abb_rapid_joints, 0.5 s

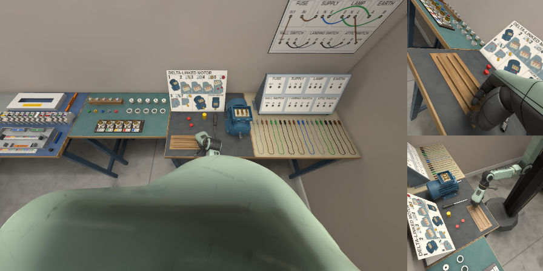R joints -12 -8 103 20 -64 -34, 475 168 24, 0 0 -100, 73 68 0, 7, tips 20 37 148, 21 75 150, 8 52 90, -13 49 79. Torso joints 752. Base. Camera 92 20 914, 46 15 -88, 31 -95 0
MoveAbsJ [-12.3,-7.7,103.2,20.0,-64.1,-34.3], vmax, fine, tool0;
g_MoveTo 7.2;
Set_thumb [19.7,37.3,148.4];
Set_index [21.3,74.6,149.9];
Set_middle [8.4,52.5,89.6];
Set_ring [-13.3,48.5,79.5];
Set_torso [751.7];
Set_base [0.0,0.0,0.0];

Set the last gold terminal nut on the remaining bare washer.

g_MoveTo 0.0;
Set_thumb [19.8,43.4,148.4];
Set_index [22.0,68.3,150.1];
Set_middle [8.3,52.5,89.7];
Set_ring [-13.3,48.9,79.4];
Set_base [-0.2,0.0,0.0];
